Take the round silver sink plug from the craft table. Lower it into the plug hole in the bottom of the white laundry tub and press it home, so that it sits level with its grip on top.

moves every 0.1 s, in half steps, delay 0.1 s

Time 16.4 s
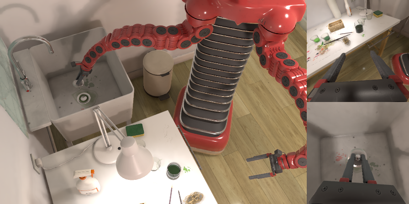C558 R395895524451587489479500598019e465801529 L625855374417556498506512599080e680783412

R502556501e499560498 L502558501e498564501
R502558501e499562498 L502560501e498564501
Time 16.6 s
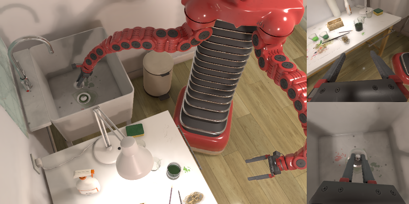C558 R395899524451587489478500598019e465806528 L625860374417556498506512599080e680787412

R502558501e499562498 L501560502e498564501
R502560501e499564498 L501562502e498566501
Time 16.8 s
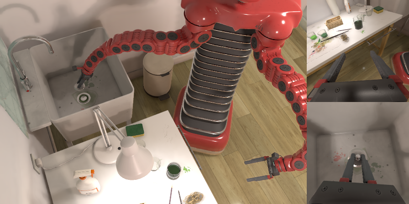C558 R395904524451587489478500598019e465811528 L625865374417556498506512599080e680792412

R502560501e499562498 L502560501e499566498
R501560502e499564498 L502560501e499568498
